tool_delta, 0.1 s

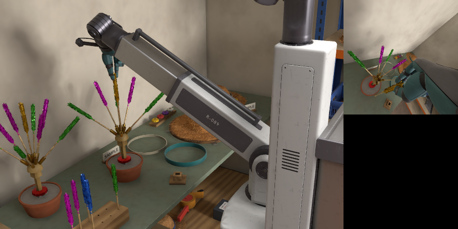R -240 438 1412, 3 100 -1, 13 0 99, 7, tips 14 35 122, 23 55 121, 7 59 123, -8 30 72, -18 31 65. Base. Camera 1696, -2 40 92, 100 5 0

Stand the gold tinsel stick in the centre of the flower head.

R498548471499498507493t500503499i500499500m500497499r499500500l501500500
